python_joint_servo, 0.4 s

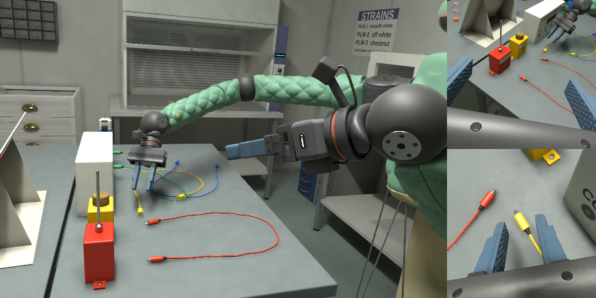R joints 77 76 -88 95 -69 46 -42, 805 -534 78, 42 48 -77, 75 -66 0, 33. L joints 53 19 -22 98 -95 79 -32, 861 25 362, 20 -91 -37, -98 -19 -7, 110. Torso joints 665. Camera 1222 411 512, -58 -77 -28, -81 58 7
right.servo_j([1.340, 1.329, -1.529, 1.662, -1.201, 0.809, -0.727])
right.gripper.move(0.033)
left.servo_j([0.930, 0.328, -0.381, 1.703, -1.665, 1.372, -0.560])
left.gripper.move(0.110)
torso.move(0.665)

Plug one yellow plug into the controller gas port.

right.servo_j([1.321, 1.314, -1.533, 1.661, -1.207, 0.784, -0.727])
left.servo_j([0.930, 0.328, -0.381, 1.705, -1.666, 1.371, -0.559])
